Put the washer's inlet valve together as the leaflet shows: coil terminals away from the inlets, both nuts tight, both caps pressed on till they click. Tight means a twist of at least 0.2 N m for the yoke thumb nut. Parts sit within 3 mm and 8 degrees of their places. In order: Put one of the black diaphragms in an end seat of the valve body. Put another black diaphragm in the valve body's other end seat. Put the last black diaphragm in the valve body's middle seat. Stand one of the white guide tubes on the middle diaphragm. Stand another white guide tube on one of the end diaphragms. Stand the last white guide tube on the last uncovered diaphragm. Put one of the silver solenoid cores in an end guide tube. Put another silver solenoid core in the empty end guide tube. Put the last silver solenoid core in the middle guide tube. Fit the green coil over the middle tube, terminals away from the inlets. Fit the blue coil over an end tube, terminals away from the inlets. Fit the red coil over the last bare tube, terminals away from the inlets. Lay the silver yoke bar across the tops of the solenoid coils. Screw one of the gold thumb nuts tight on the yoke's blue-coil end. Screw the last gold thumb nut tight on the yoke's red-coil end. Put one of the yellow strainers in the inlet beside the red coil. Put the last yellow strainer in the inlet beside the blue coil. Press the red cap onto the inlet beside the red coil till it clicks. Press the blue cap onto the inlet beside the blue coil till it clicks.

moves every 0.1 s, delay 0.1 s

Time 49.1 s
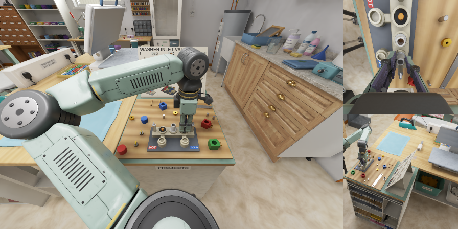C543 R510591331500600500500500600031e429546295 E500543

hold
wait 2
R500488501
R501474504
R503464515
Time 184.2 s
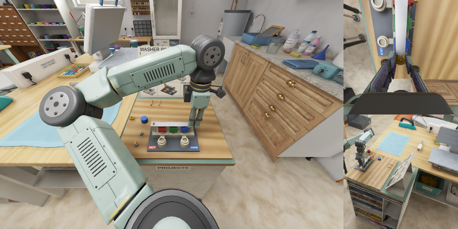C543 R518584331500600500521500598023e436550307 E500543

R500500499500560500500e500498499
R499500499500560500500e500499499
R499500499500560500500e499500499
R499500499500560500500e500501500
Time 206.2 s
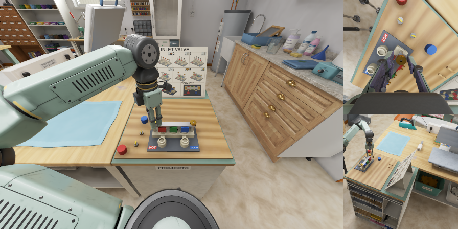C543 R479584331501600500427500568035e417543267 E500543

R500500500500440500500e500500500
R500500500500440500500e499503502
R500500500500438500500e499503502
R500500500500439500500e500502502
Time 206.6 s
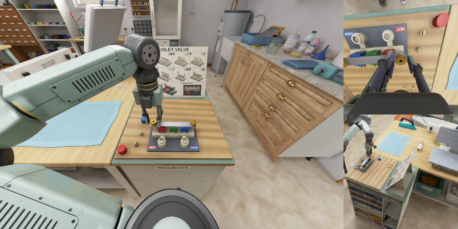C543 R478584331500600500401500487035e417544267 E500543

R501500500500438500500e501497499
R500500500500438500500e502496499
R500500500500439500500e501499501
R500500500500440500500e499503503
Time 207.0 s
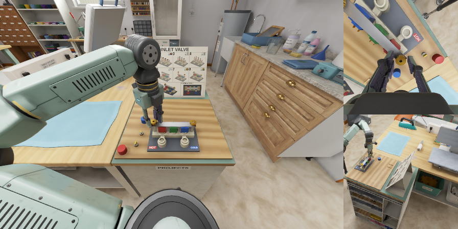C543 R479584331500600501449500414035e417543267 E500543

R500500500500444500465e500502502
R500500500500464500500e500501501
R500500500500485500500
hold
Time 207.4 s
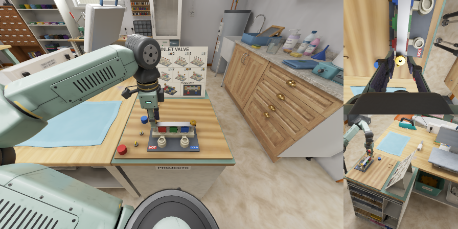C543 R479584331500600500511500401026e417543268 E500543

hold
hold
R500500500500504500500
R500500500500525500500
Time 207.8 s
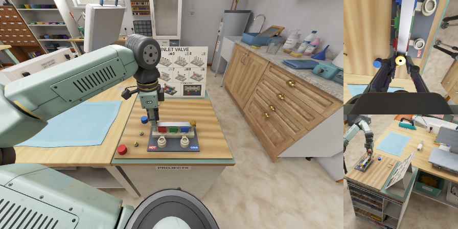C543 R479584331500600500511500401024e417543268 E500543

R500500500500548500500
R500500500500559500500e495520512
R500500500500560500500e498506503
R500500500500560500500e500498498
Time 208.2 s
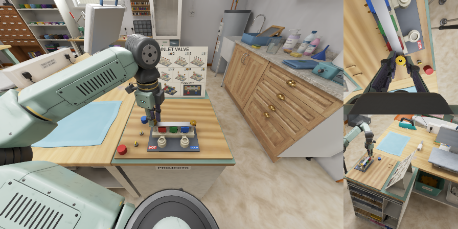C543 R479584331500600501447500415024e415550272 E500543

R500500500500562500500e501496497
R501500500500562500500e500502501
R501500500500561500500e499503502
R501500500500561500500e500500500
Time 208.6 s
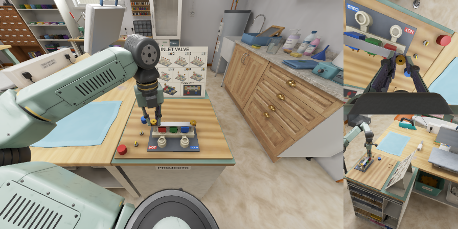C543 R478584331500600501401500488024e415550272 E500543

R501500500500562500500e501496498
R501500500500560500500e500499499
R501500500500561500500e500501502
R501500500500561500500e500503503
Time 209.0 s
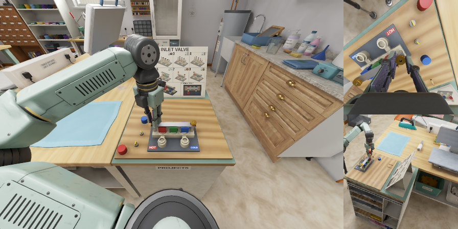C543 R478584331501600501428500569024e415550272 E500543

R501500499500562500500e500501501
R501500499500561500500e502497500
R501500499500561500500e501496498
R501500499500561500500e500501502
